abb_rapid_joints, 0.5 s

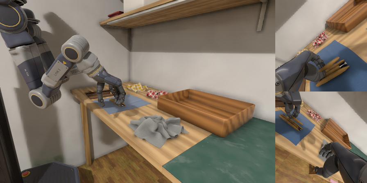R joints -14 17 61 119 16 -105 -49, 384 -341 869, 0 0 -100, 99 14 0, 44, tips 15 18 124, 21 76 125, 4 76 125, -12 77 122, -28 79 109. L joints -24 29 -30 81 -24 -81 58, 508 -72 816, 14 1 -99, -99 -10 -14, 10, tips 15 -33 124, 23 -58 125, 6 -57 125, -10 -43 56, -22 -42 51. Torso joints 554. Base. Camera 226 -893 1070, 44 86 -27, 89 -46 1
T_ROB_R: MoveAbsJ [-13.7,16.7,60.5,119.4,16.3,-105.4,-49.2], vmax, fine, tool0;
T_ROB_R: g_MoveTo 43.7;
T_ROB_R: Set_thumb [15.0,17.5,124.4];
T_ROB_R: Set_index [21.0,76.2,125.1];
T_ROB_R: Set_middle [4.1,76.3,125.4];
T_ROB_R: Set_ring [-12.4,76.7,121.8];
T_ROB_R: Set_little [-27.5,78.9,109.3];
T_ROB_L: MoveAbsJ [-24.2,29.3,-29.6,80.5,-23.8,-81.5,57.7], vmax, fine, tool0;
T_ROB_L: g_MoveTo 9.6;
T_ROB_L: Set_thumb [15.5,-33.0,124.3];
T_ROB_L: Set_index [23.4,-57.9,125.2];
T_ROB_L: Set_middle [6.2,-57.1,125.3];
T_ROB_L: Set_ring [-9.8,-42.6,55.9];
T_ROB_L: Set_little [-22.1,-42.1,50.8];
Set_torso [553.7];
Set_base [0.0,0.0,0.0];

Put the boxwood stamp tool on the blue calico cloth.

T_ROB_R: g_MoveTo 43.6;
T_ROB_R: Set_thumb [15.1,17.6,124.4];
T_ROB_R: Set_index [20.9,76.3,125.0];
T_ROB_R: Set_middle [4.0,76.6,125.4];
T_ROB_R: Set_ring [-12.5,76.5,121.7];
T_ROB_L: MoveAbsJ [-25.5,29.4,-29.9,76.2,-24.5,-78.2,60.8], vmax, fine, tool0;
T_ROB_L: g_MoveTo 0.0;
T_ROB_L: Set_thumb [16.4,-47.6,119.4];
T_ROB_L: Set_index [22.7,-51.4,122.5];
T_ROB_L: Set_middle [5.7,-49.4,121.6];
T_ROB_L: Set_ring [-9.8,-42.8,55.7];
T_ROB_L: Set_little [-21.5,-41.3,51.6];
